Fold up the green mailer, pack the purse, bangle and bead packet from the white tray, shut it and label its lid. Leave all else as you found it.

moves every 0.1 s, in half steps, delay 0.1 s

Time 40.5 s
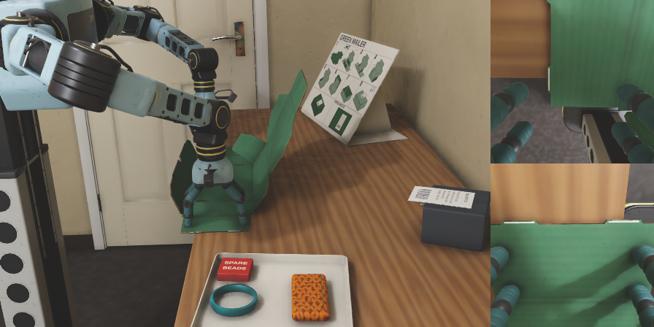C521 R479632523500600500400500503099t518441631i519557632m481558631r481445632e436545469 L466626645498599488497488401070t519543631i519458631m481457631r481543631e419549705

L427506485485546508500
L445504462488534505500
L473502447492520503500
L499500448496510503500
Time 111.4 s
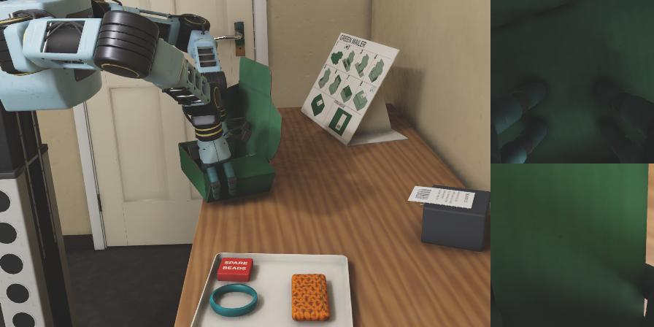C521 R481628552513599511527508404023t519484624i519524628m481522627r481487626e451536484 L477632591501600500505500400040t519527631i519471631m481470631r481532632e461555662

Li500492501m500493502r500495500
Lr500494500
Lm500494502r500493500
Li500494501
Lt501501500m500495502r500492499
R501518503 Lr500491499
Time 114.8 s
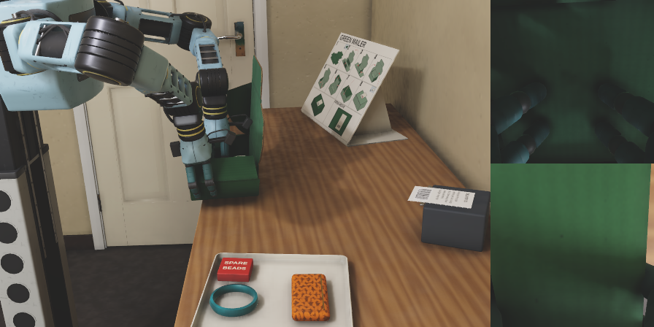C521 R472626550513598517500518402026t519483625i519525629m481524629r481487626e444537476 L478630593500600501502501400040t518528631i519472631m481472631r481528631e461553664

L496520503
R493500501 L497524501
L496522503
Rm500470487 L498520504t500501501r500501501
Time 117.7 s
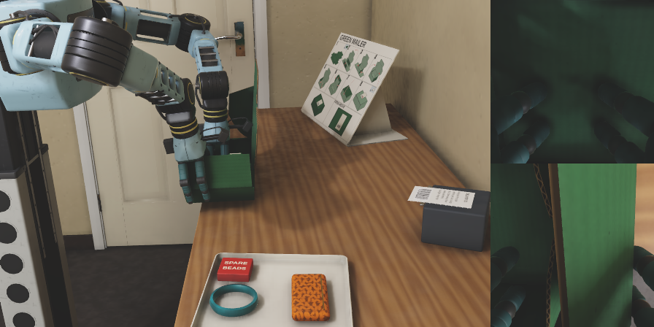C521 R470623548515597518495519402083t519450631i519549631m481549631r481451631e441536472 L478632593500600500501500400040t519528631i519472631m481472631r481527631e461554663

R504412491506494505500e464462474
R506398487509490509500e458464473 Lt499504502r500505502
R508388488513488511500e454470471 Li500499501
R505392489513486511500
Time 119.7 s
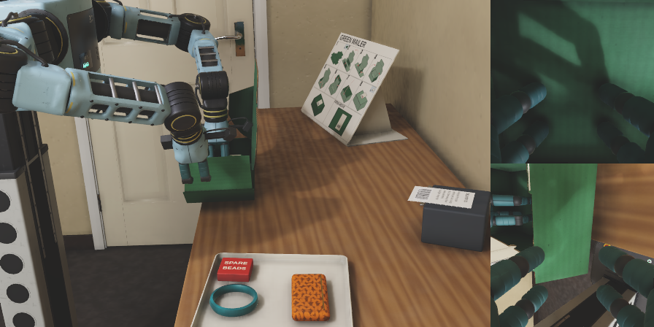C521 R471606527504572569506569428042t519471631i519529631m481529631r481470631e406540455 L478632593500600501501501400041t518528631i519472631m481472631r481530631e461554663

R508546520519500494500 Li500501500r500497501
R507538530514500494500
R502526541507500495500 Lt500503501
R499514548503500495500 Lr500497501
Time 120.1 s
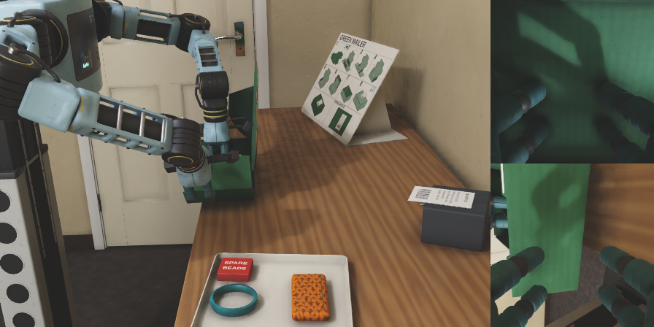C521 R472614529506562578509578437043t519470631i519530631m481530631r481470631e410543456 L478632593500600501501501400041t518528631i519471631m481471631r481530631e461554663

R496506554501500494500e523500507 Lr500496501
R496502554501500494500e525498508
R496498554501500494500 Li500502500
R499494553500500496500 Lr500496501
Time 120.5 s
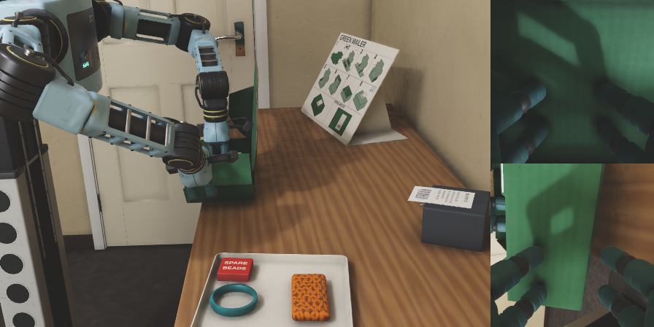C521 R472616538508561579512578439043t519470631i519530631m481530631r481470631e414543457 L478632593500600500501500400041t518528631i519471631m481471631r481529631e461554663

R500492551 Lm500499500
R501492549499500497500
R499494548496502498500 Lr500495501
R498498546492502498500
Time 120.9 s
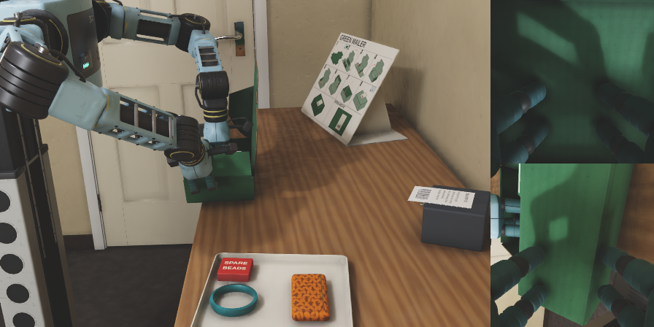C521 R472615547509561579514578439044t519470631i519530631m481530631r481470631e419543459 L478632593500600500501500400041t518528631i519471631m481471631r481529631e461554663

R500504538480504499500 Lt501503501m500500501
R502512528467504499500e555462529 Li500503500
R504516520458506500500e560452536
R504522515453508500500e560462540 Lm500501500
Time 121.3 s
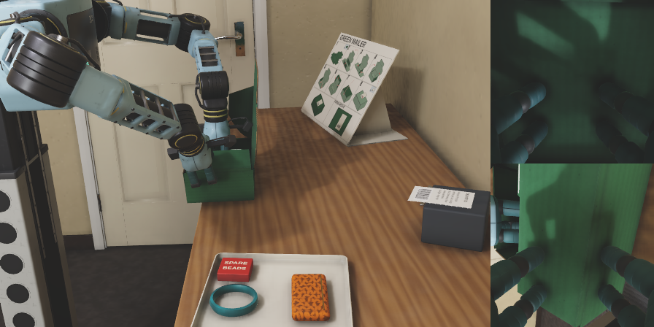C521 R472616553511569572513571431044t519470631i519530631m481530631r481469631e426539462 L478632592500600500501500400041t519528631i519472631m481471631r481529632e461554664

R506524514453510500500e560476545 Lr500495500
R507524512456510499500e553494541
R506516510470506499500e535506528
Rr500501500e517508515 Lm500502500
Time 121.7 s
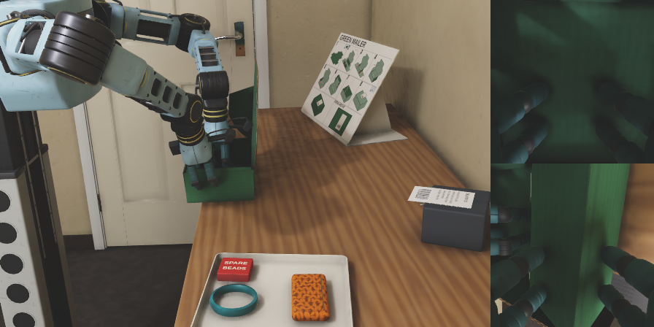C521 R473620555513584553510552415044t519470631i519530631m481530631r481469631e436534469 L478632592500600500501500400039t519529631i519473631m481471631r481529632e461554663

Lt500502500i500500499r500494500
Rr500502500
Ri500499501r500502501 Li500499500
R504502502498500499500t500505500i500500501m500495500r500500501
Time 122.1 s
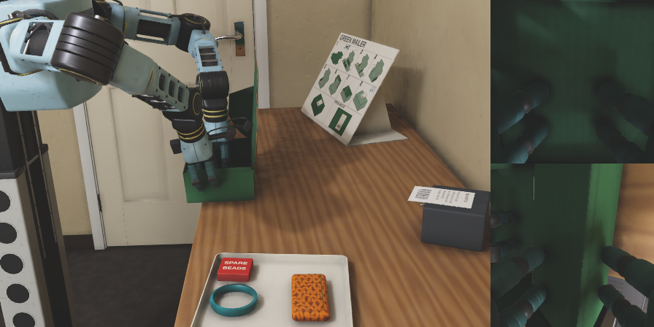C521 R473621555514589544508544410044t519470631i519530631m481530631r481469631e438535470 L478632592500600500501500400039t519529631i519473631m481471631r481529631e461554664

R507504504494502504500i500501500 Lm500503500r500494500
R509508504488502507500t500505500i500500499m500500501e519504516
R507512504484504506500t500505500m500501500r500500499e523510522
R505516503481504502500t500505499i500491498m500491498r500510498e522508519
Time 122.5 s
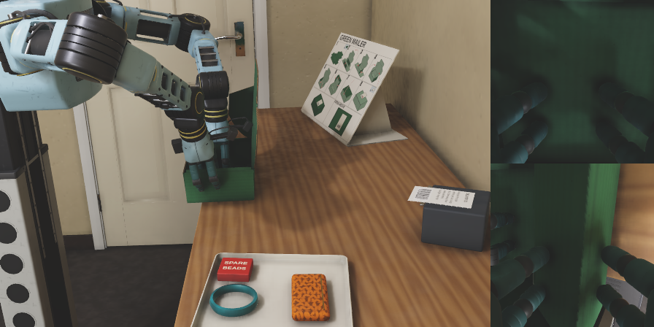C521 R474622555513590541507541409040t519475631i519531631m481529631r481468632e440535472 L478632592500600500501500400040t519529631i519473631m481471631r481529631e461554663

R503516499480504499500i500490499m500488498r500510498e524504525 Lt500501500i500499500m500504500r500493499
R503514499480502499500t500504499i500490499m500488498r500510499
R500512500478502500500t500504499r500506499
R502510501478502500500t500505499i500495499m500493498r500506499
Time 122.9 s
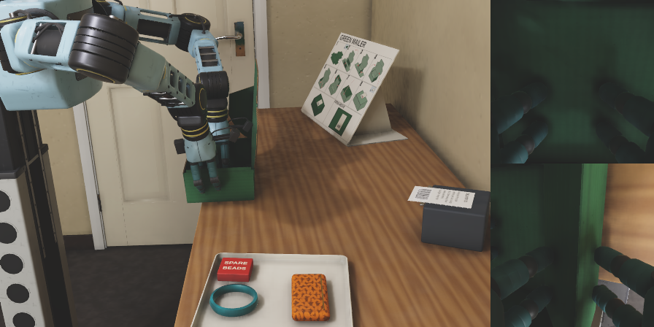C521 R475624554513594530504530405029t519479630i519524630m481523630r481475630e444535475 L478632592500600500501500400040t519529631i519472631m481471631r481529631e461554663

R502508501480504499500t500505499i500495499m500493498r500506498 Lr500493500
R503506499480504499500t500507499i500492498m500490498r500509498 Lm500505500
R501506498482502500500t500507499i500491498m500489498r500509498 Lt499501501i500499501
R502504496483502498500t500508498i500490498m500489498r500510498 Lm500505500
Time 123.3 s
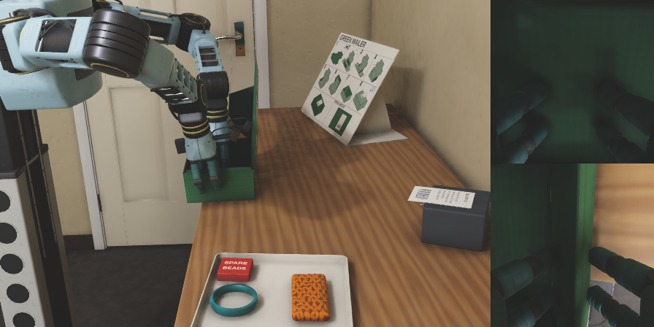C521 R475625554513597518503518402021t519483630i519519629m481519629r481480629e448534480 L478632592500600500501500400040t519529631i519472631m481471631r481529631e461554663

R503504495487502500500t500508497i500491497m500489497r500511497 Lt499500501r500492500
R501504494491502500500t500509497i500490497m500488496r500512496 Lm500505500
R501502494t500510496i500490496r500513495
R502500496i500490496m500488495r500514495 Li500498500
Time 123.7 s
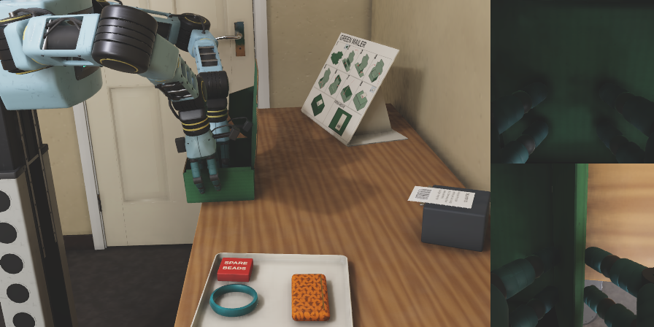C521 R475626553513599510502510400016t519484630i519516629m481515629r481482630e450534484 L478632593500600500501500400040t518529631i519473631m481471631r481529631e461554663

R502496496t500511496i500489496m500488495r500515495 Lt500499500m500505499r500491499
R502492496t500512495i500489495m500487494r500516493
R502490496t500513495i500487495m500486494r500517493
R501488498i500486494m500485493r500518492 Lt500499500m500504500r500491499
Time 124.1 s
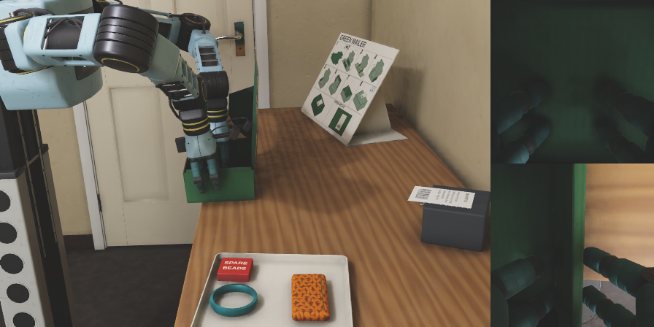C521 R475626553513599509502509400014t519484630i519515629m481514629r481482630e450533484 L478632592500600500501500400041t518529631i519472631m481473631r481529631e461554663

R501486498t500514494i500485494m500484493r500519492
R501486498t500515494i500484493m500482492r500520491 Lm500501500
Rt500515493i500483492m500481491r500521490 Li500499501m500500501
R499490497
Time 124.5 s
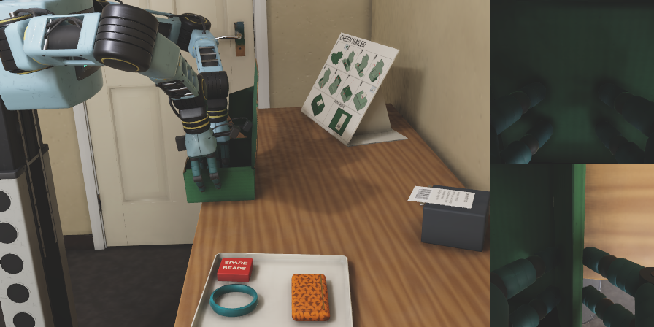C521 R475625553513599509502509400013t519485629i519514629m481514629r481483629e450533484 L478632592500600500501500400041t518528631i519471631m481475631r481528631e461554663

Rt500516493i500481491m500480490r500523489 Lm500499501
Rt500517492i500480490m500479489r500524488
Rt500518491i500480489m500478488r500525487 Lm500498501r500491500
Ri500479488m500477487r500526486 Li500500501
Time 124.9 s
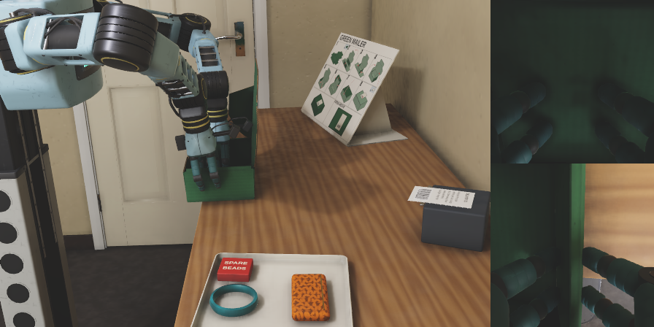C521 R475624553513599509502509400012t519485629i519513629m481513629r481484629e450533484 L478632592500600500501500400041t518528631i519471631m481475631r481528631e461554663

Rt500519491i500478488m500476487 Lm500497501
Rt500520490i500477487m500475486r500527484 Lm500496500
R501490498i500476487r500528484 Li500501500
Rt500521489i500476486m500474485r500529483 Lm500496500
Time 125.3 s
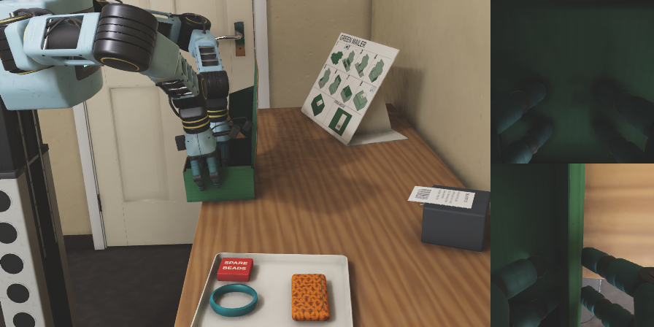C521 R475624553513599509502509400011t519486629i519513628m481512629r481484629e450533484 L478632592500600500501500400041t518528631i519471631m481474631r481528631e461554663

R500486500i500475485m500473484r500530482
R500486500t500522488i500474484m500473483r500531481 Lt501500501m500499500
R500484500t500523487i500473483m500472482r500532480
Rm500471482r500533479 Li500502500m500501500r500492500
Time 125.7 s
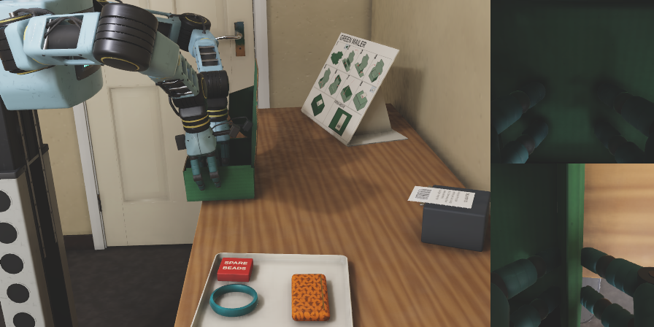C521 R475624553513599509502509400010t519486629i519512628m481512629r481485629e450533484 L478632592500600499501499400041t518527631i519471631m481471631r481528631e461554664

Rt500524486i500472482m500470481r500533478
Ri500471481m500469480r500534477 Lt501501501
Rt500525485i500470480m500469479r500535476 Lr500493500
Lt501502501
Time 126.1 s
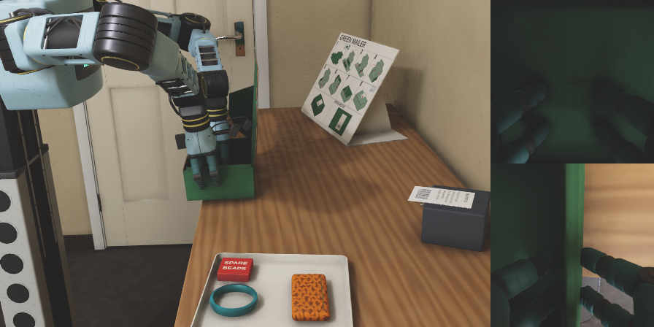C521 R475624553513599508502508400009t519487629i519512628m481512628r481485629e450532484 L478632592500600498501498400040t518527631i519471631m481472631r481527631e461554664

Li500502500
Li500502499
R500490500
R500498500 Lr500494500
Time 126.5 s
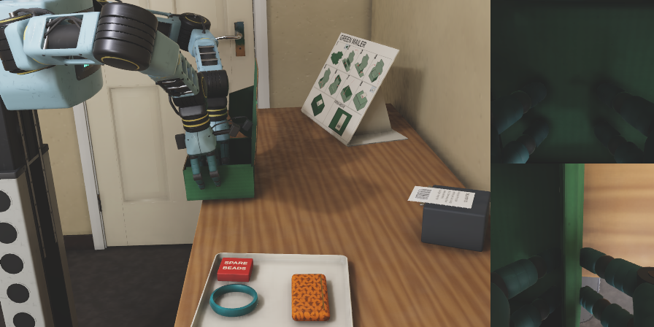C521 R475624553513599508502508400008t518487629i519511628m481511628r481486629e450532484 L478632592500600498501498400039t519527631i519472631m481472631r481527631e461554664

R500508500 Lt501503501i500499500
R500512500
R500514500
R500514500
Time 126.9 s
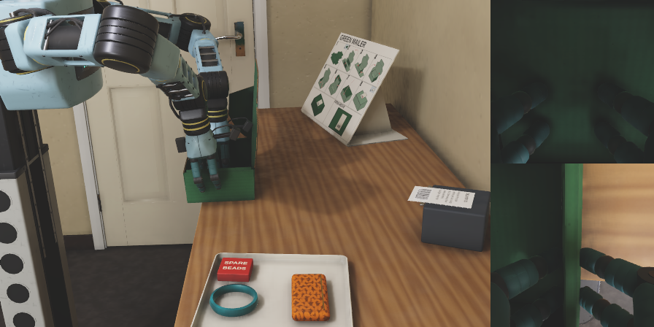C521 R475626552513599509502508400006t518488628i519510627m481510627r481487629e450533484 L478632592500600499501499400039t519528631i519473631m481472631r481527631e461554664

R499518502i500473483m500472482
R499520502
R498522504t500522487m500474484 Lr500495500
R498524504t500521488i500473482m500472481r500531479 Lm500499501
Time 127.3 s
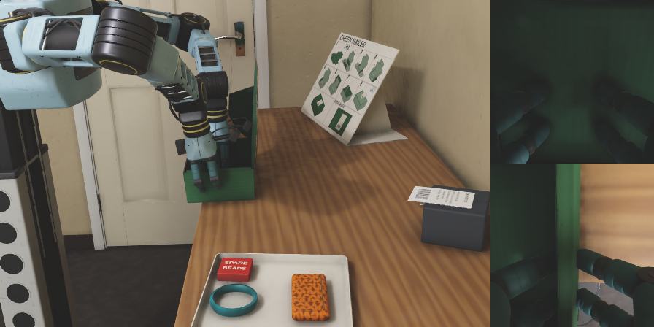C521 R475627552514599509502509400003t518489627i519508625m481508625r481489627e450534484 L478632592500600500501500400039t519528631i519472631m481472631r481527631e461554663

R500526504 Lt500503500
hold
hold
hold
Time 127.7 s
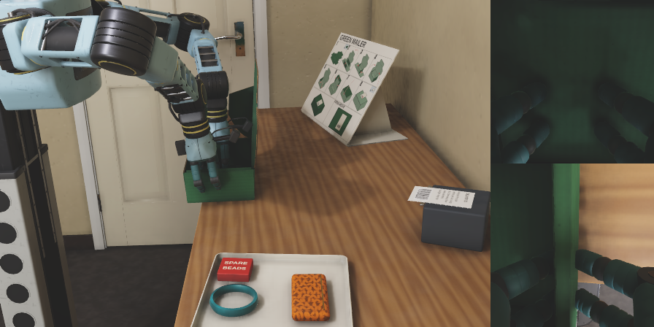C521 R475627552514599509502509400002t518489627i519507624m481507624r481489627e450534483 L478632592500600500501500400040t519528631i519472631m481472631r481527631e461554663

R499526506
R499528506 Lr500496500
R499530506
R499532506
hold
Lt500502501m500498501
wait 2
R499516506t500511495i500486493m500486493r500517491
R499504506t500499500i500499500m500499500r500499500 Lr500496501
R499500506t500498500i500502500m500502500r500498500e504492506 Lr500497501
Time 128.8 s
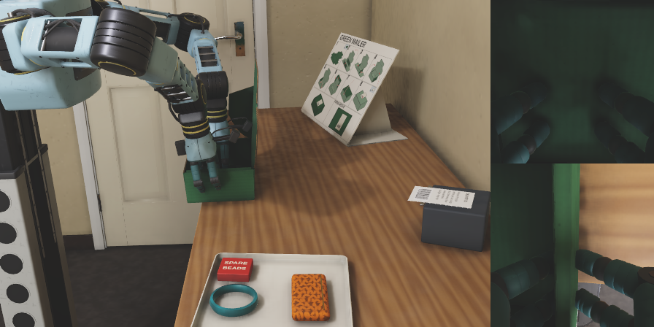C521 R475627552514599509502509400003t518489627i519508624m481508624r481489627e450535483 L478632592500600500501500400040t519528631i519472631m481473631r481528631e461554663

R499498506t500497500i500503500m500502500r500497500e502492505 Lm500497501
R499492506i500501500m500501500
R500484504 Lt500501501
R503462504506500505500
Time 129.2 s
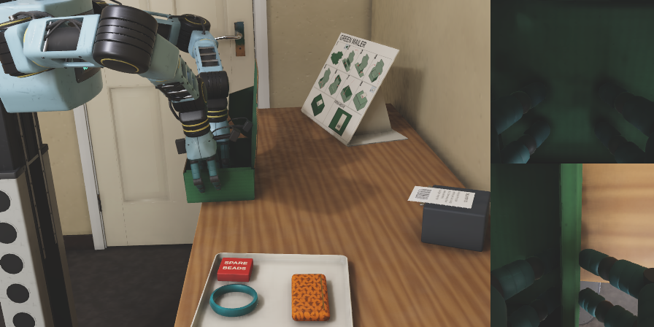C521 R475626552513599509502509400011t518485628i519512625m481512625r481485628e450533484 L478632592500600500501500400041t519529631i519472631m481473631r481528631e461555664

R504440500514498513500i500498499m500498499
R507432490522498519500 Lr500497500
R509440478525498521500i500497498m500497498r500502499 Lm500496501
R508466470521498517500m500497498r500503499
